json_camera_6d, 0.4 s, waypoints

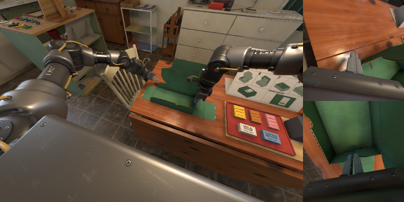R 276 -3 624, 0 59 81, 37 -76 54, 6. L 36 -157 751, 67 25 69, 56 44 -70, 0. Base. Head 20 55. Camera 1318, 0 -58 -81
{"right": {"position": [0.276, -0.003, 0.624], "rotation": [-0.931, -0.296, 0.215, 0.365, -0.755, 0.544], "gripper": 0.006}, "left": {"position": [0.036, -0.157, 0.751], "rotation": [0.480, -0.864, -0.155, 0.561, 0.437, -0.703], "gripper": 0.000}, "base": [0.000, 0.000, 0.000], "head": [0.351, 0.952]}

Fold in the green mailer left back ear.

{"right": {"position": [0.278, 0.002, 0.634], "rotation": [-0.931, -0.296, 0.216, 0.366, -0.756, 0.543], "gripper": 0.009}, "left": {"position": [0.058, -0.129, 0.742], "rotation": [0.474, -0.867, -0.152, 0.568, 0.433, -0.700], "gripper": 0.000}, "base": [0.000, 0.000, 0.000], "head": [0.351, 0.952]}
